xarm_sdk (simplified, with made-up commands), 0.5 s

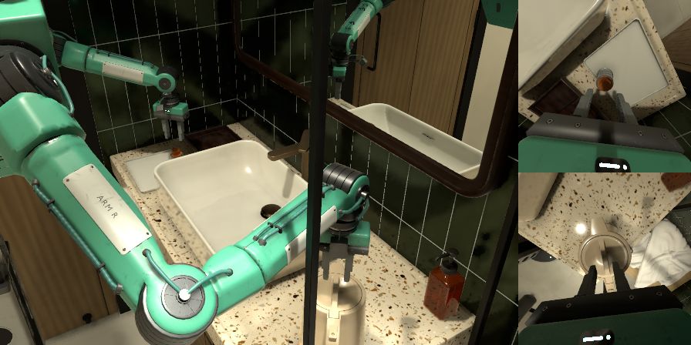R 563 -425 1051, 0 -1 -100, 83 -56 0, 30. L 473 480 964, 0 1 -100, -72 69 0, 44. Base. Camera 138 -1040 1746, 33 78 -52, 91 -41 -3
right.set_servo_cartesian([563.5, -425.4, 1050.8, 180.0, 0.4, 55.7])
right.set_gripper_position(234)
left.set_servo_cartesian([472.5, 479.8, 964.3, 179.7, 0.7, -133.6])
left.set_gripper_position(338)
base.move(0.0, 0.0, 0.0)

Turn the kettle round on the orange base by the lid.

right.set_servo_cartesian([567.3, -421.4, 1006.8, 180.0, 0.4, 54.5])
right.set_gripper_position(214)
left.set_servo_cartesian([472.9, 479.7, 964.3, 179.7, 0.6, -133.6])
base.move(0.0, -0.1, 0.0)
